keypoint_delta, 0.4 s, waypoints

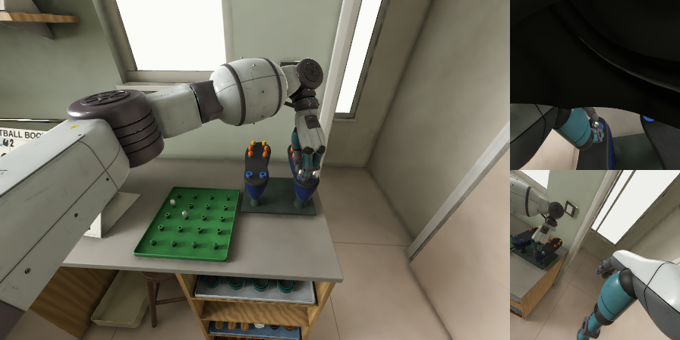R 449 44 202, 0 100 0, 5 0 100, 119, tips 21 -14 152, 30 130 154, 6 130 155. L 137 339 458, 0 100 -1, -25 1 97, 8, tips 23 -38 153, 25 -77 154, 9 -56 78. Base. Head 3 36. Camera 513, 0 59 81, 100 0 0

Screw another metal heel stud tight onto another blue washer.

R500500500499500500499500500t500500500i500500500 L498501502490500487514500514t499501500i499499500m500501505 B500501499 E501500
